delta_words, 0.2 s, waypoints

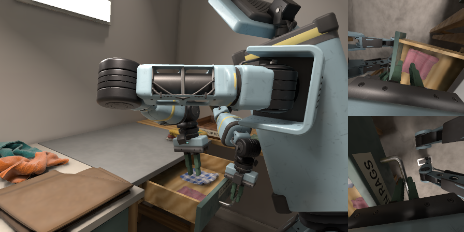R 271 460 791, -8 100 5, 83 9 -55, 11. L 92 329 714, 20 97 -11, -81 23 53, 19. Base. Camera 1192, 1 19 98, 100 -7 0

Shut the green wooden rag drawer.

R left 1 tipaway 0 close 4 L right 0 B500500500
